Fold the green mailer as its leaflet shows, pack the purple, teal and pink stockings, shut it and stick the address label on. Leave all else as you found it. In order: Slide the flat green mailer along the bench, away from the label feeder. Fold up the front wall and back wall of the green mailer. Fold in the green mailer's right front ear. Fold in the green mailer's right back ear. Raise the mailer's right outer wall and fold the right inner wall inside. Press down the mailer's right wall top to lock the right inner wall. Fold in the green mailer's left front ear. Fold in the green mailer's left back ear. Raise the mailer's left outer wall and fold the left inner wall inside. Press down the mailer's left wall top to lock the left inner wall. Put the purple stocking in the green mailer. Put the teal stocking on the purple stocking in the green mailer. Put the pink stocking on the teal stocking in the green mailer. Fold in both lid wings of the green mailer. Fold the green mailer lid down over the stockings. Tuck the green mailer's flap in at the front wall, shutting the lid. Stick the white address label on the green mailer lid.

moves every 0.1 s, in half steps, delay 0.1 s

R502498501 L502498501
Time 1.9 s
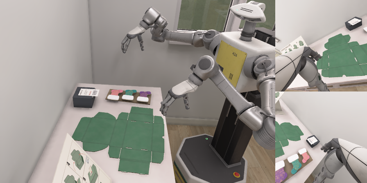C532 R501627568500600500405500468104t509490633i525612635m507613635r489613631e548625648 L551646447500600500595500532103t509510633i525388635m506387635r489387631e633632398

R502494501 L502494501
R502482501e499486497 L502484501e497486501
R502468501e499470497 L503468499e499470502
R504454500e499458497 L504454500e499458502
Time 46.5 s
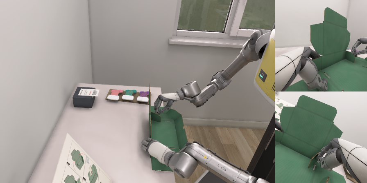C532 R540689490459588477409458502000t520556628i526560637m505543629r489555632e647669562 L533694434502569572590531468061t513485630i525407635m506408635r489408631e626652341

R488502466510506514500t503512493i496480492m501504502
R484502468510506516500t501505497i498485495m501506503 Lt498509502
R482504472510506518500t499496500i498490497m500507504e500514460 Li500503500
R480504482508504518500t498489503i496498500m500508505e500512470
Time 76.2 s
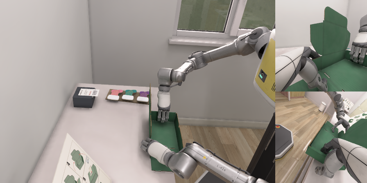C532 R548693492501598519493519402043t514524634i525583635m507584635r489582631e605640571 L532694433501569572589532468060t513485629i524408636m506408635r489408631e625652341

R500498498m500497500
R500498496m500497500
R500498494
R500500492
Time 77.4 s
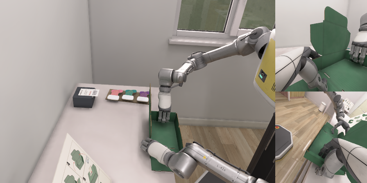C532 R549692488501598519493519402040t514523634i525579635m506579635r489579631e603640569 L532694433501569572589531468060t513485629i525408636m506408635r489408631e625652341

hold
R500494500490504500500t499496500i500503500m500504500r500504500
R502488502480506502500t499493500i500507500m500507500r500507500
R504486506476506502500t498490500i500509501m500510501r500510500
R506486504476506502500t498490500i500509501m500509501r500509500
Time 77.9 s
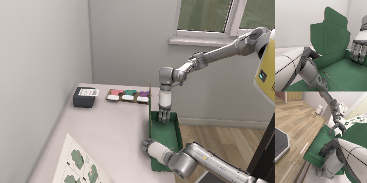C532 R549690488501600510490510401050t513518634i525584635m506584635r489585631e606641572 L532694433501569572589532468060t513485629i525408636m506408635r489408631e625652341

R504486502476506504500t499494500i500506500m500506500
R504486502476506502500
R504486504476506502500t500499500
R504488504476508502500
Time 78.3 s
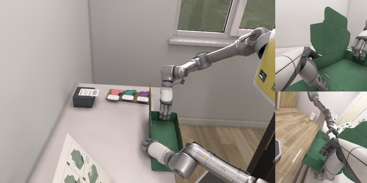C532 R551686488498600492485491401065t512511634i525591635m506592635r489592631e614643577 L532694433501569572589532468060t513485629i525408636m506408635r489408631e625652341

R510490504480518504500 Li500503499
R514494502484528506500
R518496502484534506500
R518496502484534506500e580548493
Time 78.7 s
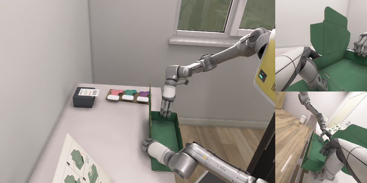C532 R553684489492597478471477407065t512510634i525592635m506592635r489592631e625648580 L532694433501569572589531468060t513485629i525408635m506408635r489408631e625652341

R518496504486534504500e582552483
R518496502486534504500
R518500498490536506500 Li500503501
R518502496496536504500
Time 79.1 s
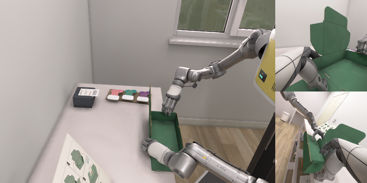C532 R556683489482594471450466421065t512510634i525592635m506592635r489592631e642658577 L532694433501570572589531468060t513485629i525408635m506408635r489408631e625652341

R518502494498536504500
R518502494498538504500 Li500504500
R518502494498538504500
R516502494498538504500
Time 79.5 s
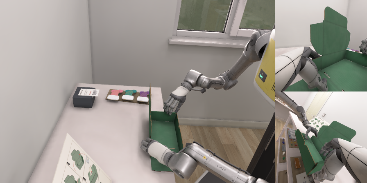C532 R560683488472593475431462438065t512510634i525592635m506592635r489592631e658670564 L532694433501569572589532468060t513485629i525408636m506408635r489408631e625652341

R510502492498536502500
R502502488500532500500
R498504484500530498500
R496504484500530498500e525516414
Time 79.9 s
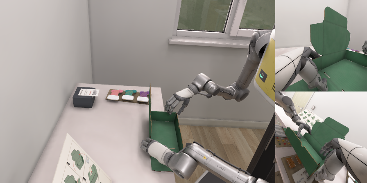C532 R562683487465592481418461458065t512510634i525592635m506592635r489592631e671678544 L532694433501569572589532468060t513485629i525408636m506408635r489408631e625652341

R498504486500530498500e519510432
R496504486500528500500e511506448
R488504488500518502500e496504476
R480504492502506502500e484502502
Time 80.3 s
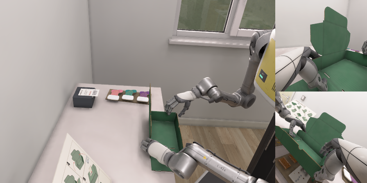C532 R561683484462592488411461477065t512510634i525592635m506592635r489592631e675681528 L532694433501569572589532468060t513485629i525408636m506408635r489408631e625652342

R484504498e486500510 Li501504499
Re496500506
hold
hold
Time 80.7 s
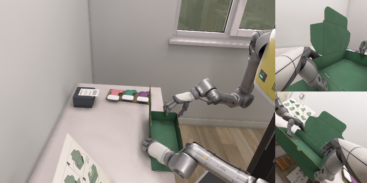C532 R559684484462592489411460477065t512510634i525592635m506592635r489592631e673681529 L532694433501569572589532468060t513485629i525408635m506408635r489408631e625652341

R494502500500500496500e486500510
R492506500502500492500e472500520 Li500504500
R492520502504500490500e470498528
R494528502502500490500i500498500m500498500r500498500e480498520
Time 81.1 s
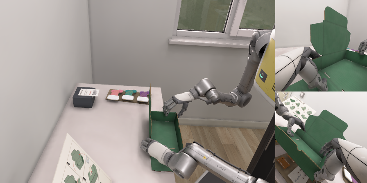C532 R559685484465593490410464477066t512510634i525592635m506592635r489592631e670681531 L532694433501569572589531468060t513485629i525408635m506408635r489408631e625652342

R494524500i500495500m500495500r500495500e492500508 Li500504501
R494524500500500494500t500505500i500497500m500499500e496500502
R492524502t501510500i500496500m500499500r499492501e496500502
R492524502t501514499i500495500m500499500e492500502
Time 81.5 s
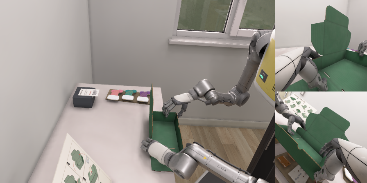C532 R558686484466593491410464476062t512511634i525588635m506589635r489592630e668680534 L532694433501569572589532468059t513484629i525408636m506408635r489408631e625652342

R492524502500502488500t501512499
R492526502500502484500t501512499i500496500m500497500r499494502
R490528502t500507500i500501500m500499500r499495502
Rt499499500i500507500m500504500r499499502
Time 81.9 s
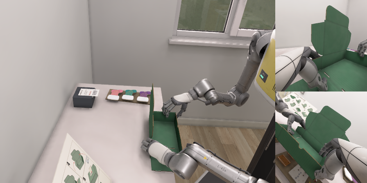C532 R558686484467594493409466477054t513515634i525583635m506587635r490592629e666680533 L533694433500569572589533468059t513484629i525408636m506408635r489408631e625652341

R492530502498500488500t499494500i500510500m500507500r499501502
R492532502t499494500i500508500 Li499504499
R492538502t499495500
R494544502
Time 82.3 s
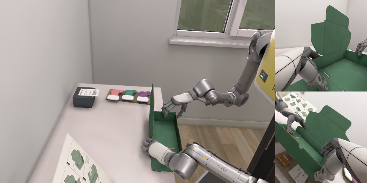C532 R558686484466594493409466477068t512509634i525593635m506593635r490592628e667680533 L533694433500569572589533468059t513483629i524408635m506408635r489408631e625652341

R494546502t500499500r498501503
Rr498500504
Rr498499505
R490540504 Li501504500
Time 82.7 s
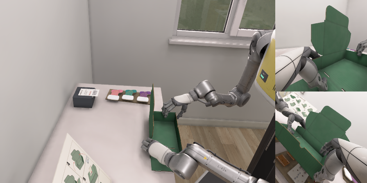C532 R558687484465593494410464477069t512508634i525593635m506593635r489594628e668680533 L533694433500569572589533468058t514483629i524408635m506408635r489408631e625652341

Rr498498506
Rt500501500r498499506
R490540504r498500506
R490524504r498502506
R490506502496500482500t500499500i500501500m500501500r498504505 Li500505501
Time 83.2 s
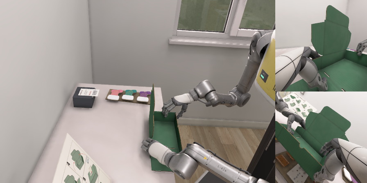C532 R558686484465593494410464477069t512508634i525593635m506593635r489593631e668681533 L533694433500569572589533468058t514483629i525408635m506408635r489408631e625652342

R490488496496514484500e462502488
R494470490498524486500t500498500i500502500m500502500r498501501e454500477
R496462492502512482500t499495500i500505500m500505500r498503500e428494499
R498466492504492474500t499492500i500508500m500508500r501507497e406486529 Li500502500
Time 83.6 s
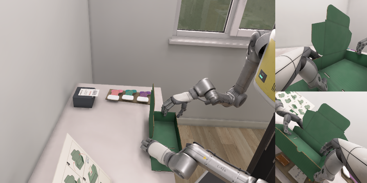C532 R557683483470595496406470486071t511507634i525594635m506594635r487596635e662681530 L532694433501569572589532468059t513485629i525410636m506408635r489408631e625652341

R494474494506478472500e404482531
R488478490506472474500m500504500r502504497e414480519 Li500502499
R484484482506470480500e424478513 Li500501499
R478490478506468486500
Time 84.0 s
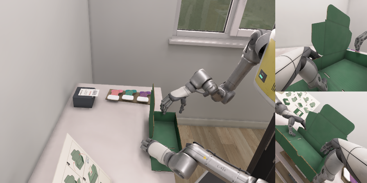C532 R557677481488599497404488473086t510499634i525602635m506602635r488603632e643678535 L532694433501569572589532468059t513485629i525410636m506408635r489408631e625652341

R474496478504466490500
R472498476502466492500 Li500501500
R472500476502466494500
R472500476504464494500
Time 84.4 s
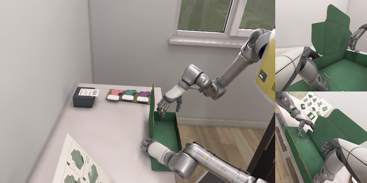C532 R553675476497600499413497450087t510499634i525602635m506603635r489603631e630673538 L532694433501569572589532468059t513485629i525410635m506408635r489408631e625652341

R472502474504464494500 Li499500500
R472502476502468494500
R482500486500480496500
Li500499500
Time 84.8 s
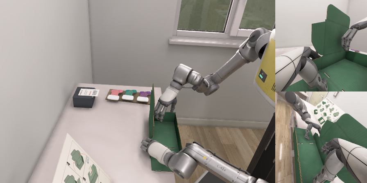C532 R547676471501600502429503430087t510499634i525602635m506603635r489603631e618667540 L532694433501569572589532468059t513485629i524409635m506408635r489408631e625652341

Li501499500
R500502500
R498508500 Lt497518502i500497500m500497500r500497500
R500542500 L504522504
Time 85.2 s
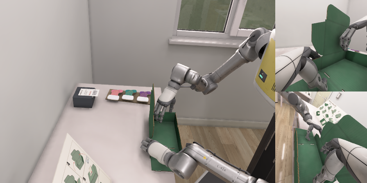C532 R546675471502600502431503427087t510499634i525602635m506603635r489603631e617666540 L532694433501569572589532468059t513484629i525409635m506408635r489408631e625652341

R500576500 L504516504
R500592500 L506512504t497518501i500499500
R502590500500498500500 L506508504
R504568500 L506504504
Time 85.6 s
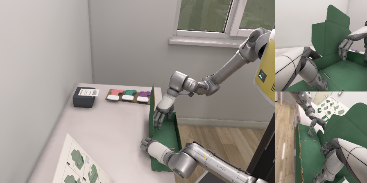C532 R546691470503600502431503427087t510499634i525602635m506603635r489603631e624670541 L532694433501569572589532468064t513486630i524406635m506406635r489405631e626652341

R504544502500500502500 L506500502502500502500
R506528502 L502494492506500498500
L494488480510500492500
L486482470508500490500
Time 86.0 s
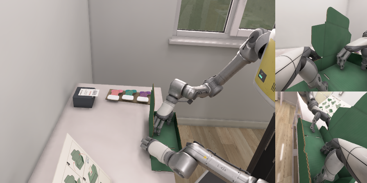C532 R546697470499600500432500427087t510499634i524603635m506602634r489603631e627671541 L532692432502568574589532468076t511498631i525406635m506406635r489405631e624649339

Rm500502502 L484474466506498492500t500502502i500503500m500502500r500502500
L488472464500494494500t501492503i500506500m500505500r500505500
Rt500502500 L492472462494492498500t502487503i500509500m500508500r500508500
Ri501501501m501504503 L494472464488490500500t502487501i500510500m500510500r500510500
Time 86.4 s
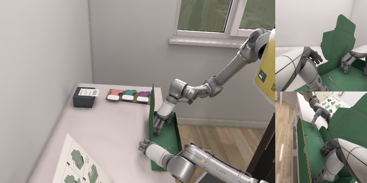C532 R546697470499600500432499427087t510498634i524602635m506601634r489603631e627671541 L529688426504565576592528471076t510501632i524409635m506408635r489407631e623645335

L494474464486488500500t502489501i500511500m500511500r500511500
Ri501501500 L496476466486488502500t502490500i500511500m500511500r500511500
Rt500502500m501504503 L498478468488490504500t502489500i500504500m500505500r500505500
Rm500505503 L502482472488490502500t502490500i500504500m500505500r500505500
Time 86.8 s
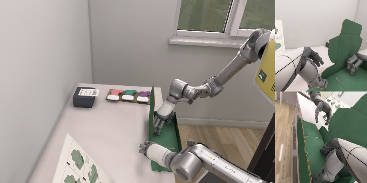C532 R546697470499600500431499427087t510498634i525602636m506601635r489603631e628671541 L528682417497573568594526477043t513483634i525424635m506423635r489422631e629644332

L506484476486490502500t500497500i500504500m500505500r500505500
R504524504t500503500 L514488484486492502500t500497500m500505500r500505500
Rm501506502 L520490488486492502500t501496500i500504500m500505500r500505500
Rm501507502 L528494494486490502500i500504500m500505500r500505500
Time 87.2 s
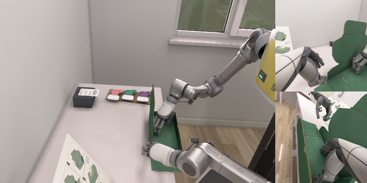C532 R546697470498600500431498427087t510499633i525603636m506601635r489603631e628671541 L529679412492578561595526480033t514477634i524427635m506428635r489427631e633647332

L534498500486490502500t501496500i500504500m500505500r500505500
L540500506486490502500t501496500i500504500m500505500r500505500
Rt500503501m500507502 L544504511488490502500t501496500i500504500m500505500r500505500
L546506513488492502500t501496500i500504500m500505500r500505500
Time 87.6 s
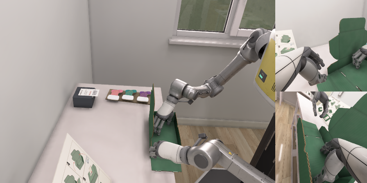C532 R546697470498600500431499427087t510499633i525603636m507602635r489603631e628671541 L537678411485585551596525486020t515471634i524433635m506435636r489434631e644655336

Rm500508502 L548506513486492502500t501496500i500505500m500506499r500505500
L548506515486492502500t501496500i500505500m500506499r500505500
L548508515486492502500t501496500i500505500m500505500r500505500
L548508513488492502500t501496500i500505500m500504500r500505500
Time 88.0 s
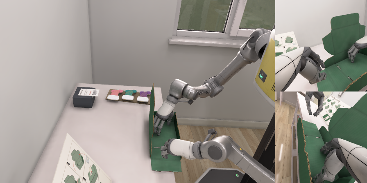C532 R546697470498600500431499427086t510500634i525603636m507602635r489603631e628671541 L548680413480589541596526489009t516466634i525439635m506442635r489441631e654662342

L548506513488492502500t501496500i500505500
Rt500502500m500509502 L548506513486492500500t501496500i500504500
L546506513486490500500t501496501
L546508513486490502500t501496501
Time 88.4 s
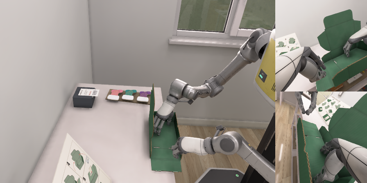C532 R546697470498600500431499427086t510500634i525603636m507602635r489603631e628671541 L558681415477592531596526493000t517461634i525444636m506445635r489445631e663667348

L548508515486492502500t501495500
L548508513488492500500t500498499i500501499e536514528
L544506511488492500500t501488496i499507498m500503499
Rm500509503 L526504508t503474489i497515494m500507497
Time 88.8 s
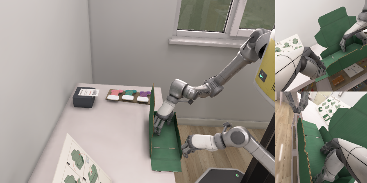C532 R546697470498600500432499427086t510500634i525603636m507602635r489603631e628671541 L567682417474594522596527497000t517457635i525445635m506445635r489445631e670670354

Lt504470486i496517492m500508496
Rt500501500m500510502 Lt502480491i496512494m500505497
Lt502490496i497507497m499502499
Lt500500499i500503499m499499501
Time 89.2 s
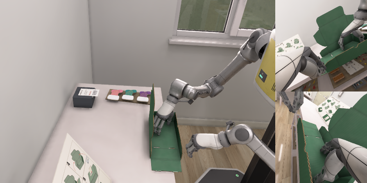C532 R546697470498600500432498427086t510500634i525603636m507602636r489603631e628671541 L571683418473595518596528498000t518452633i525444636m507447634r489445631e672671356

Lt500502500i500502499
Rt500500501 L498502500i500502499
L496504498
hold
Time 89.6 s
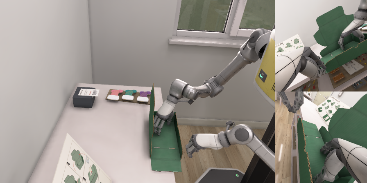C532 R546697470498600500432498427086t510500634i525603636m507602636r489603631e628671541 L570683418473595518596527498000t518455633i525444636m506447635r489445631e672671356

Rt500498500m500508501
Rt500503500i499497500m500501500
Rt500509501i499494501m500498500
Rt500515500i499491501m500496500 L498506510498500498500
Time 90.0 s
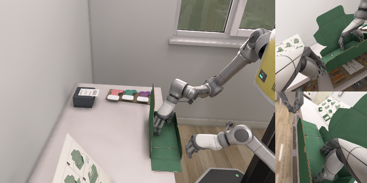C532 R546697470499600500431499427086t510500634i525601636m506602635r489603631e627671541 L570683418473595518596527498000t518455633i526444636m506447635r489445631e672671356

Rt500513501i500494501m500497501 L500524534494500490500
Rt500510501i500495501m500498501 L492532544492500486500
Rt500506500i500497500m500499501 L474518530496500490500t500498500
Rt500503500i500498500m500500501 L458502512500500494500
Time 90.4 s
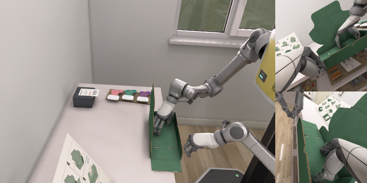C532 R546697470500600500432500427082t511503635i525601636m506601634r489603631e627671541 L570688423479597515598522497000t518455633i526444636m506447635r489445631e668674361

Rt500502500i500499500 L452496505500500494500t500498499i499502499
Rt500501500 L454496509500500494500
Ri500500501m500501501 L460496516500500492500
Rt499500500 L462498524500500490500
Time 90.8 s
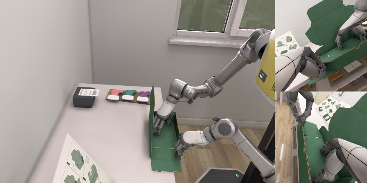C532 R546697470499600500432500427083t511502634i525601635m506601634r489603631e627671541 L561688425483597515598517497000t518455633i525445635m506447635r489445631e657674364

Ri500501500 L464498528500500488500
Rt500499500 L464498536498500486500e430498533
L467498554494500480500e415496551
L479498570492500472500i500502500e409494569
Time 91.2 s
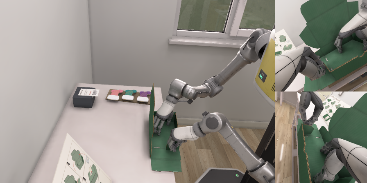C532 R546697470500600500432500427083t511502634i525601636m506601634r489603631e627671541 L553688431492599514600508497000t518456633i525445635m506447635r489445631e643675370

R504524504t500499500 L499496570492500468500
L515496558494500464500t501495499i499504499m500501500e437488561
L524498540496500462500t504479491i497513494m500506497e444484537
L518494516500500474500t507465481i494521489m500510494e460484506
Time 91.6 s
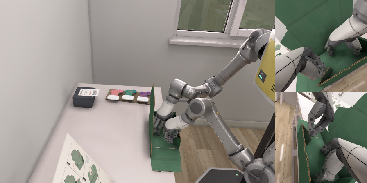C532 R546697470500600500432500427083t511502634i525601636m506601634r489603631e627671541 L553687445515598509599485497000t518455633i525445636m506447635r489445631e627673384

L498482484508500500500t505462477i493524487m499511493e494492474
L474472460516498522500t505465479m499509494e521500452
L457474446520498530500t504466479e533502442
L445482441522498530500t507469480i493523488m497508495
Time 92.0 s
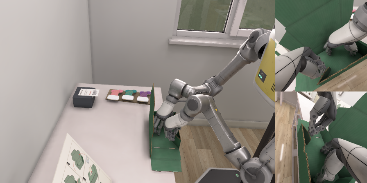C532 R546697470500600500432500427083t511502634i525601636m506601634r489603631e627671541 L553684443518597514598482497000t519449632i526445636m508449634r489445631e624671380

L431490435524498528500t505478487i495517491m497505497
L425496433526498528500t503484491i496514494m498503499
L421502435528500528500t501493495i498511496m500498501
L421508441528502526500t500502499i501506498m500496502
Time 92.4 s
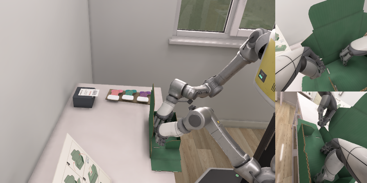C532 R546697470500600500432500427083t511502634i525601636m506601634r489603631e627671541 L536681429496594533600505496000t519449631i526442636m505451633r489445631e632670366

L421516449530502526500t499507501i499501500m500495503
L428524467526502524500
L452540497518502520500m500496502
L482542518508500516500t500498499i500503499m500500499
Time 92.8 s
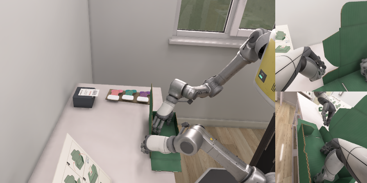C532 R546697470500600500432500427083t511502634i525601636m506601634r489603631e627671541 L520684421483584551597522496000t518455631i526443636m505446635r489445631e633669364

L516526516498496512500t504481492i497512495m500506497
L538510508492496508500t507467482i495520489m500510494
L544502504490496506500t506471484i495518490
L544502506488496506500t504483490i497515493m500503498
